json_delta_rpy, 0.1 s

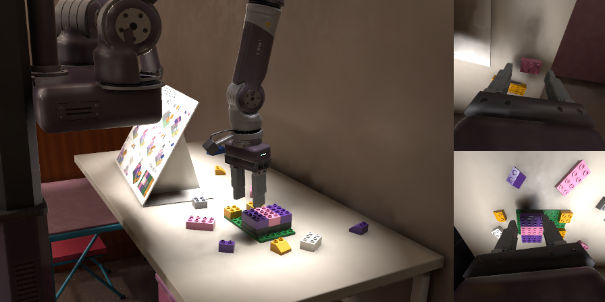R 304 -229 96, 7 0 -100, -21 98 -1, 51. L 372 531 60, 0 0 -100, 3 100 0, 67. Base. Camera -232 -1086 481, 47 84 -27, 88 -48 2

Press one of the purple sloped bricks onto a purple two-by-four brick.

{"right": {"position": {"x": -7.2, "y": -3.6, "z": -3.4}, "rotation": {"roll": -0.1, "pitch": 0.6, "yaw": 4.6}}}
